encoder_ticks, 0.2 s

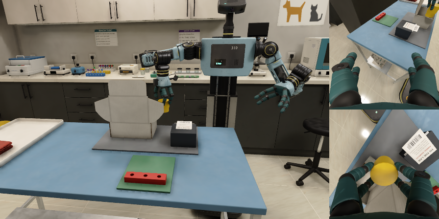R joints 63 68 -59 106 82 -97 -9, 454 -332 183, 1 1 -100, 72 69 1, 40, tips 19 -28 130, 19 29 131, -19 28 130, -19 -27 130. L joints 6 30 3 122 68 -79 57, 486 171 201, 47 -67 -57, -82 -57 0, 112, tips 19 66 131, 19 -66 131, -19 -66 131, -19 66 131. Torso joints 740. Base. Camera 1505 -116 514, -92 -19 -33, -19 98 -2
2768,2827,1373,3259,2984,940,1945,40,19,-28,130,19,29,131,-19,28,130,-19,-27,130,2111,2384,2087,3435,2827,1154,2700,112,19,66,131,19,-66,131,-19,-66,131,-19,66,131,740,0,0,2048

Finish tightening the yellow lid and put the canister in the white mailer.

2761,2877,1381,3182,2992,955,1681,26,19,0,119,19,-13,110,-19,-13,110,-19,13,111,2111,2384,2087,3435,2826,1154,2701,112,19,67,131,19,-66,131,-19,-66,131,-19,67,131,740,0,0,2048
